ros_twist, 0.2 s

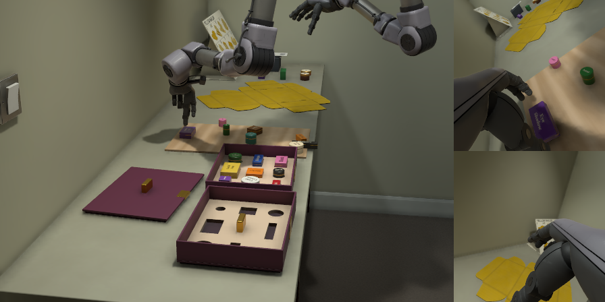R 432 -227 334, 38 42 -82, 92 -14 36, 96, tips 15 -12 123, 26 105 124, 5 106 125, -16 106 122, -40 102 103. L 413 275 73, 0 0 -100, -74 67 0, 83, tips 15 2 124, 25 -95 125, 5 -96 125, -11 -40 66, -27 -38 59. Base. Camera -1326 1352 676, 77 -55 -33, -58 -82 0

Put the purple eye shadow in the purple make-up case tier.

right_twist: {linear: {x: 0.000, y: 0.000, z: 0.000}, angular: {x: 0.00, y: 0.00, z: 0.00}}
right_gripper: {position: 0.096}
right_thumb: {thumb_x: 0.000, thumb_y: 0.000, thumb_z: 0.000}
right_index: {index_x: 0.000, index_y: 0.000, index_z: 0.000}
right_middle: {middle_x: 0.000, middle_y: 0.000, middle_z: 0.000}
right_ring: {ring_x: 0.000, ring_y: 0.000, ring_z: 0.000}
right_little: {little_x: 0.000, little_y: 0.000, little_z: 0.000}
left_twist: {linear: {x: 0.025, y: -0.008, z: -0.043}, angular: {x: 0.00, y: 0.00, z: -0.23}}
left_gripper: {position: 0.083}
left_thumb: {thumb_x: 0.000, thumb_y: 0.000, thumb_z: 0.000}
left_index: {index_x: 0.000, index_y: 0.000, index_z: 0.000}
left_middle: {middle_x: 0.000, middle_y: 0.000, middle_z: 0.000}
left_ring: {ring_x: 0.000, ring_y: 0.000, ring_z: 0.000}
left_little: {little_x: 0.000, little_y: 0.000, little_z: 0.000}
cmd_vel: {linear: {x: 0.000, y: 0.000}, angular: {z: 0.00}}
